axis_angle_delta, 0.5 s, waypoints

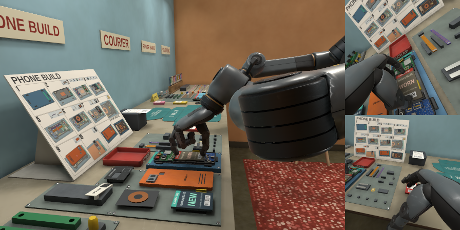R 455 -327 910, 4 52 -85, 100 -8 0, 96, tips 17 -13 122, 29 106 123, 6 107 125, -18 107 121. L 533 -7 834, -1 0 -100, -98 -22 1, 37, tips 17 -11 122, 27 -85 122, 6 -44 64, -13 -41 57. Base. Camera 404 633 1083, 26 -94 -21, -97 -26 -3

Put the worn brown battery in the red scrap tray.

right position: 0.0 0.0 0.0; rotation: -0.96 -0.26 -0.07 0.9; thumb: 0.0 0.0 0.0; index: 0.0 0.0 0.0; ring: 0.0 0.0 0.0
left position: 0.0 0.0 1.4; rotation: 0.12 -0.99 -0.03 0.2; gripper: 2.2; thumb: 0.1 -1.4 -0.3; index: -0.1 1.7 -0.3; middle: 0.0 -0.1 0.0; ring: 0.0 0.0 0.0
base: 0.0 0.0 0.0
